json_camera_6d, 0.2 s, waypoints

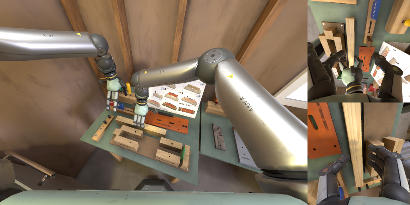R -74 123 657, -6 82 57, -30 53 -80, 45, tips 0 -32 145, 23 31 146, 0 31 146, -23 31 146. L -192 -24 621, 12 70 70, 32 -70 64, 70, tips 0 44 145, 23 -102 129, 0 -43 147, -23 -102 129. Base. Camera 1522, 0 -68 -74
{"right": {"position": [-0.074, 0.123, 0.657], "rotation": [0.953, 0.215, -0.213, -0.297, 0.528, -0.796], "gripper": 0.045, "thumb": [0.000, -0.032, 0.145], "index": [0.023, 0.031, 0.146], "middle": [0.000, 0.031, 0.146], "ring": [-0.023, 0.031, 0.146]}, "left": {"position": [-0.192, -0.024, 0.621], "rotation": [-0.938, -0.148, 0.312, 0.323, -0.697, 0.641], "gripper": 0.070, "thumb": [0.000, 0.044, 0.145], "index": [0.023, -0.102, 0.129], "middle": [0.000, -0.043, 0.147], "ring": [-0.023, -0.102, 0.129]}, "base": [0.000, 0.000, 0.000]}

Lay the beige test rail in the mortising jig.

{"right": {"position": [-0.093, 0.129, 0.668], "rotation": [0.953, 0.219, -0.208, -0.295, 0.525, -0.798], "gripper": 0.046, "thumb": [0.000, -0.033, 0.145], "index": [0.023, 0.031, 0.146], "middle": [0.000, 0.031, 0.146], "ring": [-0.023, 0.031, 0.146]}, "left": {"position": [-0.226, -0.047, 0.637], "rotation": [-0.948, -0.200, 0.247, 0.315, -0.704, 0.637], "gripper": 0.071, "thumb": [0.000, 0.045, 0.145], "index": [0.023, -0.102, 0.129], "middle": [0.000, -0.044, 0.147], "ring": [-0.023, -0.102, 0.130]}, "base": [0.000, 0.000, 0.000]}
